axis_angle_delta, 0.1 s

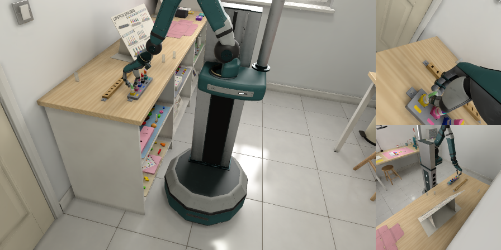R 114 -442 874, -1 0 -100, 10 -99 0, 11, tips 16 35 123, 23 61 125, 5 62 125. Base. Camera 1166 61 1526, -77 -15 -62, -23 97 6

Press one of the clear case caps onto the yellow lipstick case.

position: 0.0 0.0 -0.7; gripper: 0.0; thumb: 0.4 3.3 -1.6; index: -0.3 -1.8 -0.7; middle: 0.0 -1.6 -0.8
base: 0.0 0.0 0.0
